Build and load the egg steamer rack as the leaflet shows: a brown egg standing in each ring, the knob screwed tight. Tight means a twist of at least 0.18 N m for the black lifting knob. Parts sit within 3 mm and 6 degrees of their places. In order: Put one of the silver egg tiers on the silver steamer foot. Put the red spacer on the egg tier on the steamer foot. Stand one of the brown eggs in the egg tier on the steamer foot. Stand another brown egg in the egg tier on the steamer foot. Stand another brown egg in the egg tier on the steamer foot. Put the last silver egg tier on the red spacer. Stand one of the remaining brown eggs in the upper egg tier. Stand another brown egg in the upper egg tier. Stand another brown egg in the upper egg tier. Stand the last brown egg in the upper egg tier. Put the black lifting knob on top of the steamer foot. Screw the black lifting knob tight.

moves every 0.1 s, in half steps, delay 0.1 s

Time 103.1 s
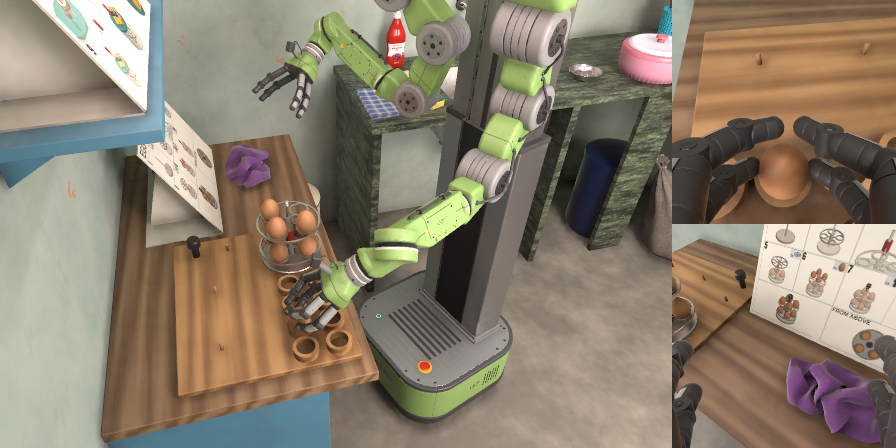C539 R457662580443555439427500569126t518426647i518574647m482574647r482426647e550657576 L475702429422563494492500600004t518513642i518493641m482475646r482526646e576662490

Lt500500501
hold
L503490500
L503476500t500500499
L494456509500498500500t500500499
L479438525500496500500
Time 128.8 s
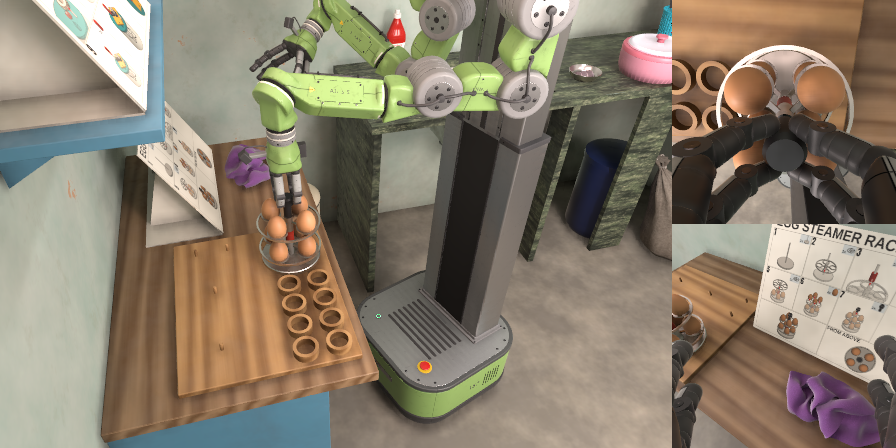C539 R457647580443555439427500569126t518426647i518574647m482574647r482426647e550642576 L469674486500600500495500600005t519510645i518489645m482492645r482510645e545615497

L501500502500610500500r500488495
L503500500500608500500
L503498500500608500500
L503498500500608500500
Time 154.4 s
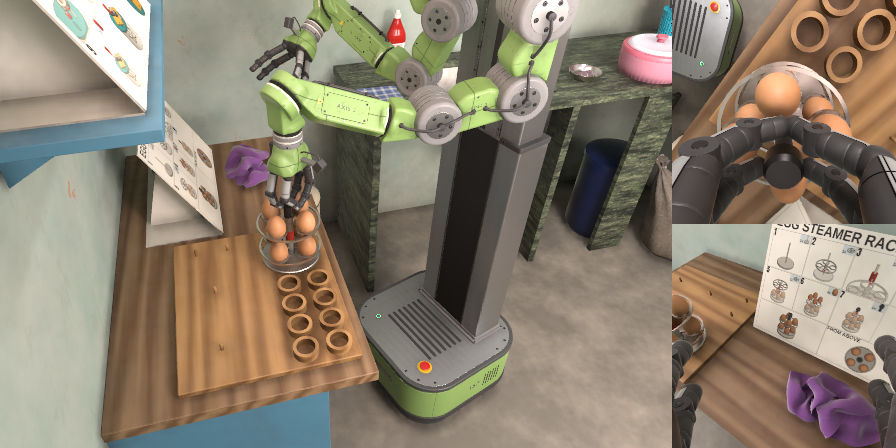C539 R457647580443555439427500569126t518426647i518574647m482574647r482426647e550642576 L472674483500600500432500427000t519506643i518497642m482480647r482520647e546629496

L495500496500556500500
L495500496500556500500
L494500499500556500500
L494500499500550500500
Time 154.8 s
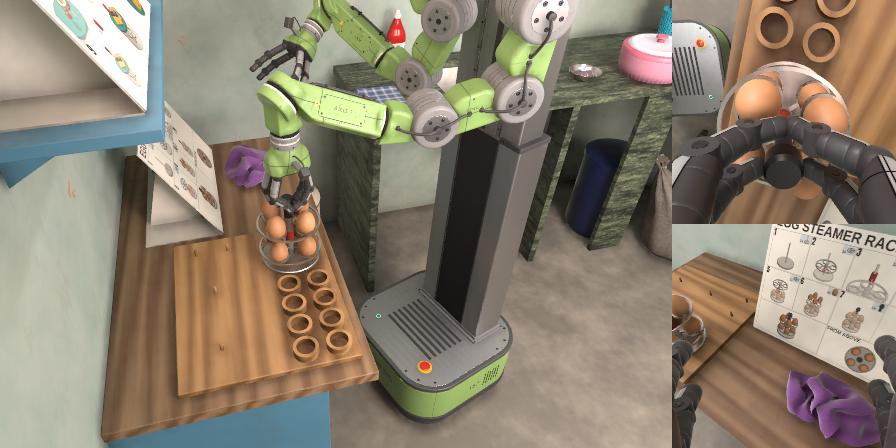C539 R457647580443555439427500569126t518426647i518574647m482574647r482426647e550642576 L471674482500600500410500456000t519506643i518497642m482480647r482520647e545630495

L498500501500530500500
L501500502
hold
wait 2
Lt500486491i500520487m500536481r500464481
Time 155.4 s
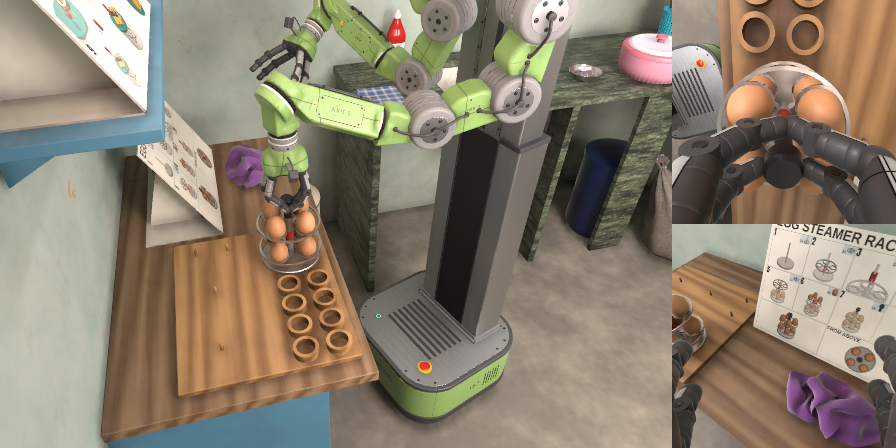C539 R457647580443555439427500569126t518426647i518574647m482574647r482426647e550642576 L470674482500600500404500473000t519506643i518497642m482480647r482520647e543631495

Lt500501498i500502498m500519492r500481492
Lt500516503i500482504m500499499r500501499
Lt500520504i500475505m500492500r500507500
Lm500491500r500508500
Lt500508501r500507500
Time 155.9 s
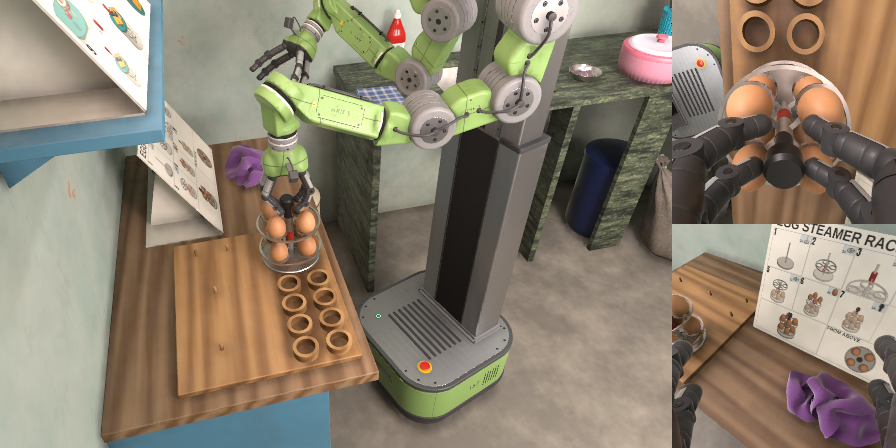C539 R457647580443555439427500569126t518426647i518574647m482574647r482426647e550642576 L470675482500600501404500473029t519524647i518479646m482476646r482525647e543631495

Lm500498500r500503500
Lr500499500
Lr500499500
Lr500499500
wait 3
Re503486498 L503484500
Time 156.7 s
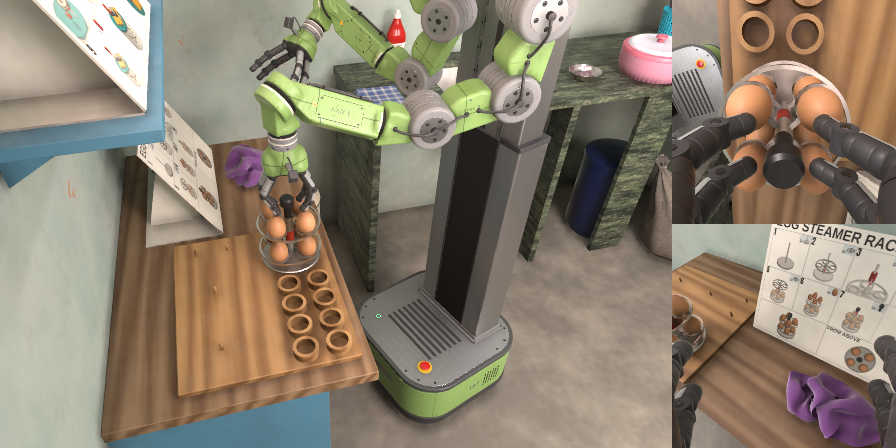C539 R457647580443555439427500569126t518426647i518574647m482574647r482426647e550642576 L470674482500600500404500473040t519528647i518472647m482472646r482528647e543631495

L504470499500500503500t500502500i500497500m500498500r500502500
L514460502497500510500t500508500i500492500m500492500r500508500
L525458504496500518500t500509500i500490500m500491500r500510500
L534462505496500528500i500493500
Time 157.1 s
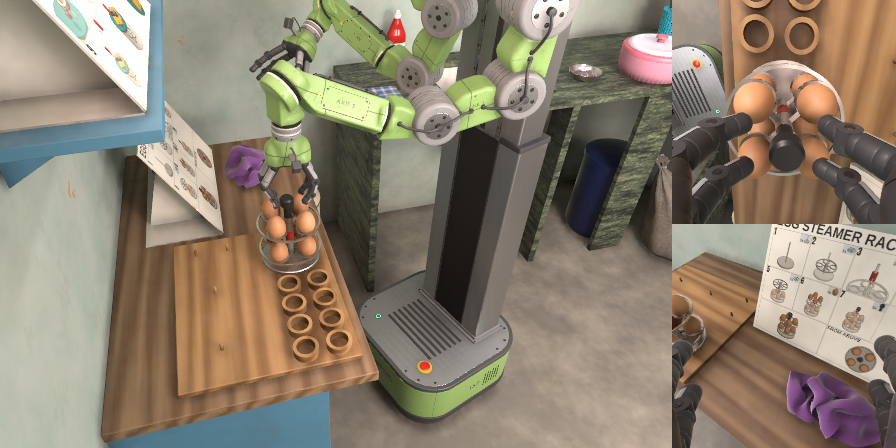C539 R456647580443555439427500568126t518426647i518574647m482574647r482426647e550640575 L472667482492600499404492474053t519535647i518466647m482466647r482534647e548630496

L540472508495500534500
L540480508493500535500r500501500
L540482508493500535500m500499500
L539482506495500534500
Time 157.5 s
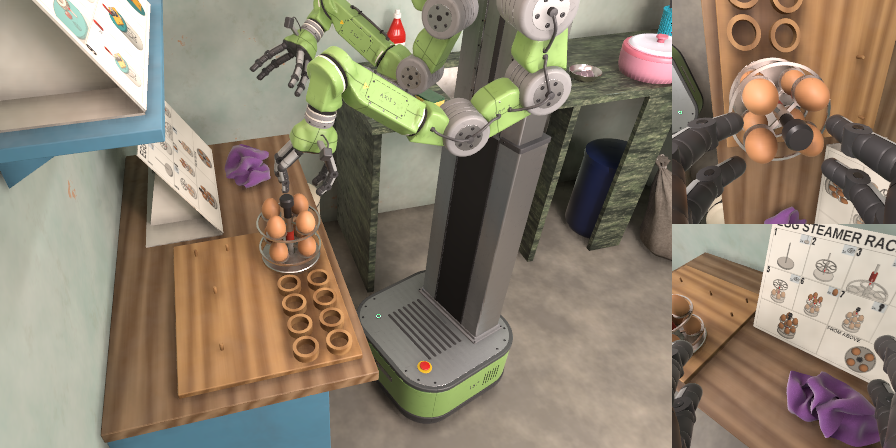C539 R457647580443555439427500568126t518426647i518574647m482574647r482426647e550640575 L478662483470595495408469474059t519538647i518463647m482463646r482538647e562637498

L538482507494502532500
L534486505493500528500
L528488504497500522500
L518490504499500516500
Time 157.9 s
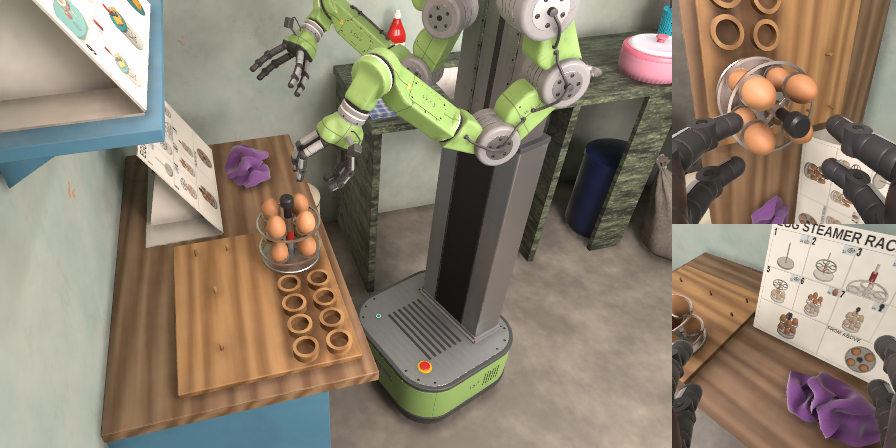C539 R457647580443555439427500568126t518426647i518574647m482574647r482426647e550640575 L486657485447584491419447477059t519538647i518462647m482462646r482538647e583646502

L511494502497500510500
L506498501498500504500
hold
hold
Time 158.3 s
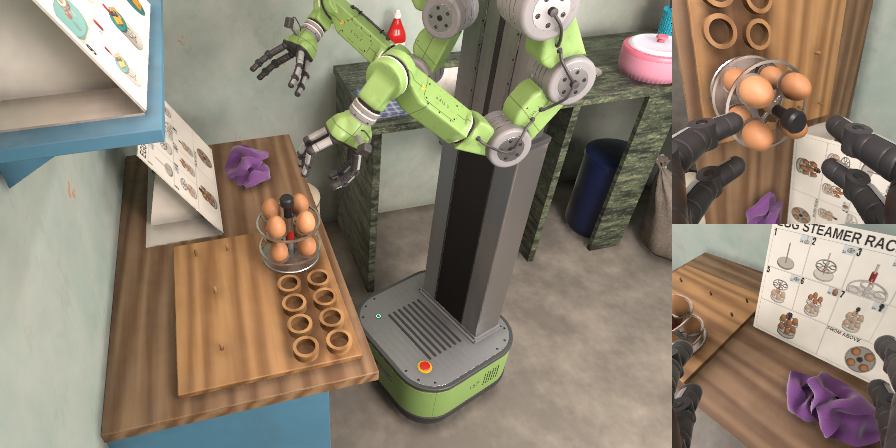C539 R457647580443555439427500569126t518426647i518574647m482574647r482426647e550640575 L487657485443582490421443477059t519538647i518462647m482462646r482538647e586647502

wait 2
L500500500
hold
L500500500
hold
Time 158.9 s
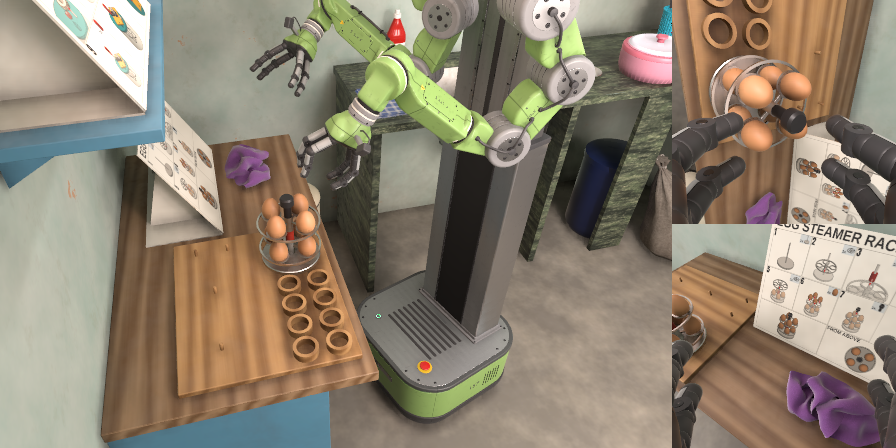C539 R457647580443555439427500569126t518426647i518574647m482574647r482426647e550640575 L487657485444582490421443477059t519538647i518462647m482462646r482538647e586647502

hold
hold
hold
hold
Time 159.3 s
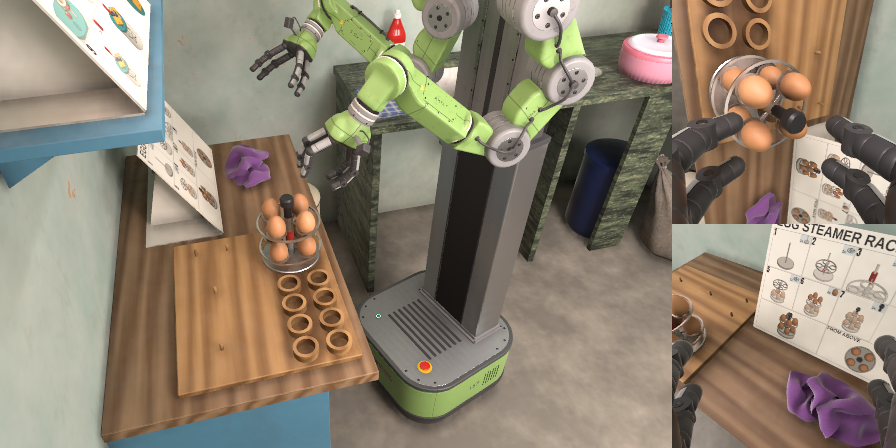C539 R457647580443555439427500569126t518426647i518574647m482574647r482426647e550640575 L487657485444582490421443477059t519538647i518462647m482462646r482538647e586647502

hold
hold
